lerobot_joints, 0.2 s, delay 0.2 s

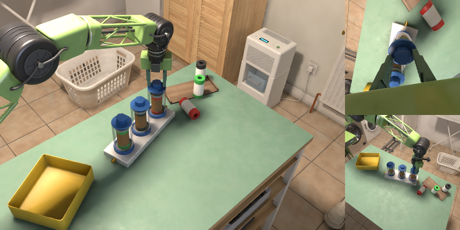R joints -4 55 55 0 70 139, 1098 68 185, 0 0 -100, 70 -71 0, 48. Torso joints 658. Base. Camera 409 -748 1054, 50 52 -69, 74 -67 3
{"j1.pos": -3.7, "j2.pos": 54.8, "j3.pos": 54.9, "j4.pos": 0.1, "j5.pos": 70.1, "j6.pos": 138.9, "grip.pos": 46, "t1.pos": 658.4, "forward.pos": 0.0, "left.pos": 0.0, "turn_left.pos": 0.0}

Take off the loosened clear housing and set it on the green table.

{"j1.pos": -3.7, "j2.pos": 54.8, "j3.pos": 54.9, "j4.pos": 0.2, "j5.pos": 70.1, "j6.pos": 141.4, "grip.pos": 28, "t1.pos": 658.5, "forward.pos": 0.0, "left.pos": 0.0, "turn_left.pos": 0.0}
